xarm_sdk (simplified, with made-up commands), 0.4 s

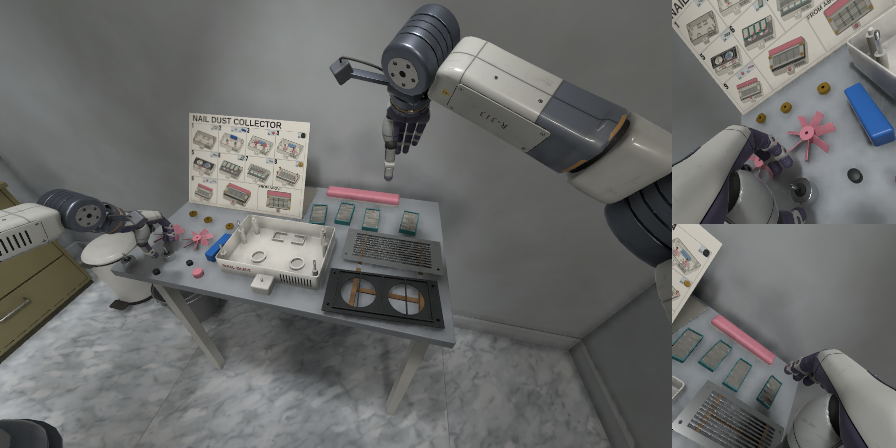R 625 21 301, 0 0 -100, 100 0 0, 96, tips 15 -12 123, 21 106 124, 4 106 125, -13 107 122, -28 104 102. L 500 581 54, 1 0 -100, -99 -13 0, 44, tips 15 -17 124, 24 -76 125, 6 -76 125, -10 -40 66, -21 -39 60. Base. Head 13 40. Camera 133 19 541, 74 17 -65, 23 -97 0
right.set_servo_cartesian([624.7, 20.8, 301.1, 180.0, 0.0, 90.0])
right.set_gripper_position(850)
right.move_thumb(14.9, -12.0, 123.1)
right.move_index(21.1, 105.6, 124.2)
right.move_middle(3.9, 106.3, 125.3)
right.move_ring(-12.6, 106.7, 121.6)
right.move_little(-28.2, 104.4, 102.2)
left.set_servo_cartesian([500.1, 581.0, 53.7, -179.7, -0.1, -82.6])
left.set_gripper_position(392)
left.move_thumb(15.1, -17.0, 124.5)
left.move_index(23.8, -76.2, 125.4)
left.move_middle(5.8, -76.3, 125.4)
left.move_ring(-10.0, -39.8, 66.2)
left.move_little(-21.4, -39.2, 59.8)
base.move(0.0, 0.0, 0.0)
head.move(13.2, 40.4)

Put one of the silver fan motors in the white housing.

left.set_servo_cartesian([500.4, 579.9, 34.0, -179.7, 0.0, -82.1])
left.move_thumb(15.1, -17.2, 124.4)
left.move_index(23.8, -76.3, 125.4)
left.move_ring(-10.1, -39.8, 66.7)
left.move_little(-20.8, -38.6, 59.3)
base.move(-0.1, 0.0, 0.0)
